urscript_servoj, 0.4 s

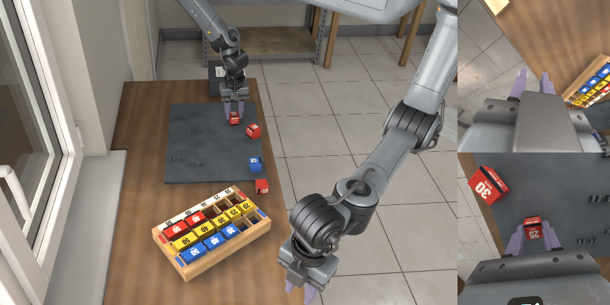R joints 9 62 -122 98 25 -34 -139, -70 -369 51, 0 1 -100, 76 -65 0, 35. L joints 5 -2 1 92 -21 -97 20, 460 214 204, 0 0 -100, 0 -100 0, 30. Torso joints 623. Base. Camera 895 374 946, -59 -46 -66, -63 78 1
servoj([0.1493, 1.0848, -2.1379, 1.7067, 0.4316, -0.5987, -2.4184]) # right
rq_move(159) # right
servoj([0.0918, -0.0406, 0.0250, 1.5975, -0.3674, -1.6955, 0.3463]) # left
rq_move(173) # left
set_torso([0.623])
set_base([0.000, 0.000, 0.0000])

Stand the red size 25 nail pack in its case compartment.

servoj([0.1464, 1.0821, -2.1381, 1.7060, 0.4398, -0.6055, -2.4224]) # right
rq_move(174) # right
set_base([0.000, 0.000, -0.0002])
